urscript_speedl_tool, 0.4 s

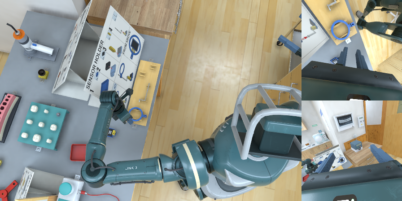R 478 862 513, -71 7 70, 70 0 72, 110. L -111 1276 289, 30 93 -20, 56 -34 -76, 26. Base. Camera 1385, -1 96 28, 100 1 0

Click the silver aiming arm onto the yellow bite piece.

speedl(in_tool([0.000, 0.000, 0.000, 0.00, 0.00, 0.00]), a=5) # right
rq_move(0) # right
speedl(in_tool([0.145, -0.042, -0.006, 0.14, -0.61, -0.82]), a=5) # left
rq_move(194) # left
set_base([0.000, 0.000, 0.000])
